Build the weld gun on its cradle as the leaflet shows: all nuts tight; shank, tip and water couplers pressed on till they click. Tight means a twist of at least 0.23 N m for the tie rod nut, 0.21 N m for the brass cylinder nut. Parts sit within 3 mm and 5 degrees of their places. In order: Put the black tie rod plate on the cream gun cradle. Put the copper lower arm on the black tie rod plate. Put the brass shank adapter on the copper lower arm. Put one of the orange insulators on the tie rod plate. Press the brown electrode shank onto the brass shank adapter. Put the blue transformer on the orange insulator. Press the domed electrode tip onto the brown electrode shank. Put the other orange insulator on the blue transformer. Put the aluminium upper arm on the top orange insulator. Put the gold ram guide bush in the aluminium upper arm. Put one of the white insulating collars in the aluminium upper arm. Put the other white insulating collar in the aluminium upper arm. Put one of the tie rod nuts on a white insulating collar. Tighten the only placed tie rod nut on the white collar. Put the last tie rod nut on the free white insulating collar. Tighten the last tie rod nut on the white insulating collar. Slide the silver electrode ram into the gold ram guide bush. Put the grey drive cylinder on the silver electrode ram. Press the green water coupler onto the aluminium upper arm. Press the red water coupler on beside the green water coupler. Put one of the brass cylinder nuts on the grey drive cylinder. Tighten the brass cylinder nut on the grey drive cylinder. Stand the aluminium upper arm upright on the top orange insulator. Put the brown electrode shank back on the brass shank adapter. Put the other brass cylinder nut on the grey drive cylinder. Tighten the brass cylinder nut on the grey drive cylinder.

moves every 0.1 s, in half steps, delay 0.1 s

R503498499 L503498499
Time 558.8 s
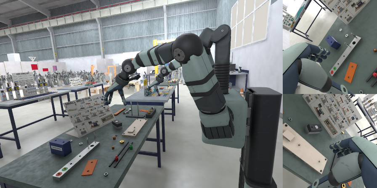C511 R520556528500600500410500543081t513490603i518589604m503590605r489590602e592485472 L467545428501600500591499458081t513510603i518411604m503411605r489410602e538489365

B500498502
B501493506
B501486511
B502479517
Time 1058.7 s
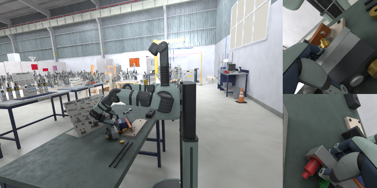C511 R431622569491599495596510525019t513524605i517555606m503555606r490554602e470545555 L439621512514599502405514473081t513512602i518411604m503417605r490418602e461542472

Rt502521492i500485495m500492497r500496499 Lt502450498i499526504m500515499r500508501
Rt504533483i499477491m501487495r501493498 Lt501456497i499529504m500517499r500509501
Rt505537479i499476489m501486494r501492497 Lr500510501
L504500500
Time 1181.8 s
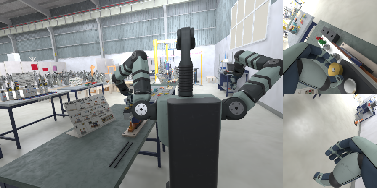C511 R669551519500600500534500594040t512513604i518566605m504566605r490567602e663512431 L476573525500600500449500414022t513479604i520444606m505444605r491465547e499488462

L496502495500602500500
L495504497499600502500e400546527
L495504497497600501500e394552517
L496504498497600501500e397564521
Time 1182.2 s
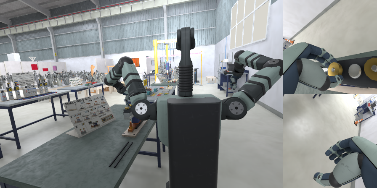C511 R669551519500600500534500594040t512513604i518566605m504566605r490567602e663512431 L476573525500600500403500474022t512479604i520444606m505444605r491464547e478496469

L496504500500600500500
L494502499500570500500
L494502499499528502500
hold
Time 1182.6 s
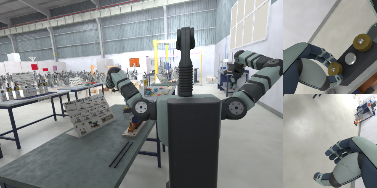C511 R669550519500600500534500594040t512513604i518566605m504566605r490567602e663512431 L476573525501600500406501533022t512478604i520443606m505443606r491464547e460509474

hold
Le504496497
hold
Le501490489
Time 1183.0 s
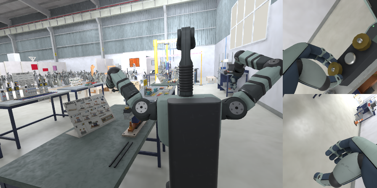C511 R669550519500600500534500594040t512513604i518566605m504566605r490567602e663512431 L476573525501600500406501534022t512478604i520443606m505443606r491464547e460510474

Le500486482
L496502498e500486482
Le500490487
hold
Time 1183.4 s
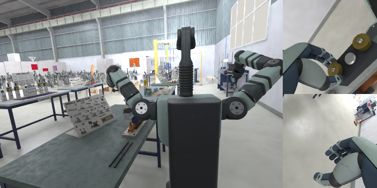C511 R669550519500600500534500594040t512513604i518566605m504566605r490567602e663512431 L476573525501600500406501534022t512478604i520443606m505443606r491464547e459507470

Le499492488
Lt501489497m501507497r500499500
Le497496489
hold
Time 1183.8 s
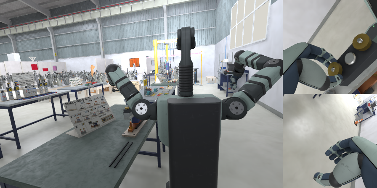C511 R669551519500600500534500594040t512513604i518566605m504566605r490567602e663512431 L476573525500600499406501533022t512478604i520443606m505443605r491464547e459505467

L496502498500514500500
L496502498500550500500
L496502498501578503500e544506554
L497502501501590503500
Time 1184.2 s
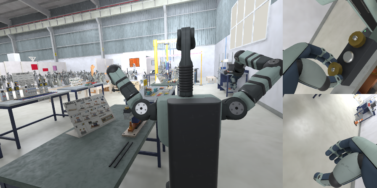C511 R669550519500600500534500594040t512513604i518566605m504566605r490567602e663512431 L476573525501600500417501556022t512478604i520444606m506443605r491463547e460506469

L497502501499592502500
L496502500499594502500e569504545
L496502500499592502500
L496502498499592502500
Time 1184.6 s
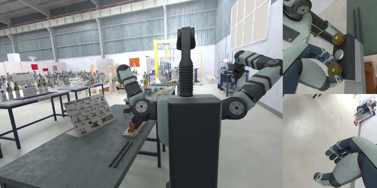C511 R669551519500600500534500594040t512513604i518566605m504566605r490567602e663512431 L476573525500600500472500596022t511478604i520444606m506443605r491463547e473507480

L496500498500578500500
L496500500500542500500
Lt503488497
L496500498502502501500
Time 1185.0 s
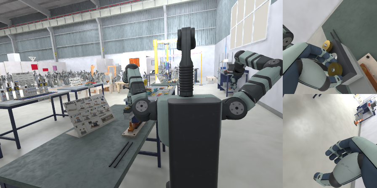C511 R669551519500600500534500594040t512513604i518566605m504566605r490567602e663512431 L476573525501600499516501599022t511478604i520444606m506443605r491463547e485506484

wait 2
Lt502492499i499505499m500504499
Lt500499500i500501500m500501500
Lt500501500i500499500m500499500
L496502500500490500500
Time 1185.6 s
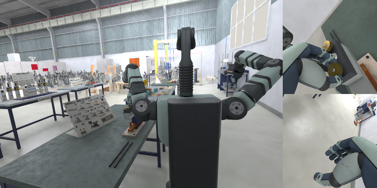C511 R669550519500600500534500594040t512513604i518566605m504566605r490567602e663512431 L476573525501600499516500599024t512480604i520444606m506443605r491463547e486506484

L496502500500454500500t500501500i500499500m500499500
L496500498500416500500i500499500m500499500
L496500498500398500500t500504500i500496500m500497500
L498498499500396500500t501504500i499492499m500495499r500502503
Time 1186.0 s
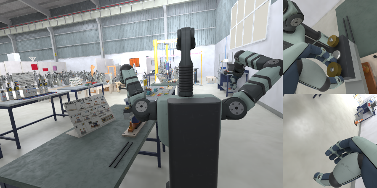C511 R669551519500600500534500594040t512513604i518566605m504566605r490567602e663512431 L476573525500600499473501596028t511481604i521442606m506440606r491463547e477507482

L499498497500394500500m500496499r500501504
L500498496500394500500i499497499r500501504
L502498496501396498500i500501500m499500500r501501505
L500498496501400498500
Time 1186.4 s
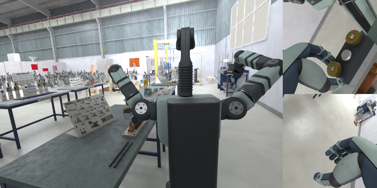C511 R669550519500600500534500594040t512513604i518566605m504566605r490567602e663512431 L476573525500600499412501548037t512484604i519435605m506435605r491465551e462506471

L497500496500422500500r500501503
L499500497500448500500
L503498499500458500500r500500501
L501498498500458500500
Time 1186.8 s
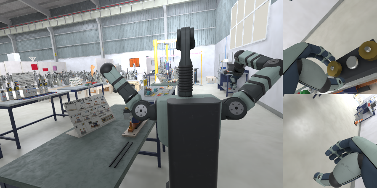C511 R668550519500600500534500594040t512513604i518566605m504566605r490567602e663512431 L475573525501600499400500496036t512485604i520436605m505436605r491466555e454504458

L499500497502456501500e522472480
L499500497502438501500
L502496496500416500500
L505494496499402497500
